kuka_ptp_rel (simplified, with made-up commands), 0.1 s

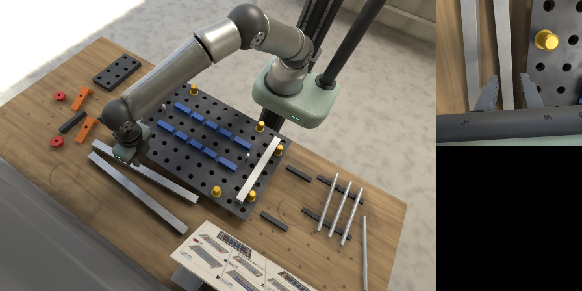R joints 16 49 -8 65 7 67 60, 650 -235 103, -1 0 -100, -100 -9 1, 32. Torso joints 521. Base. Camera 838 110 807, -45 -21 -87, -52 85 7

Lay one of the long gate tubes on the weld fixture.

PTP_REL {A1 0.09, A2 0.81, A3 0.02, A4 -0.06, A5 0.12, A6 -0.59, A7 0.00}
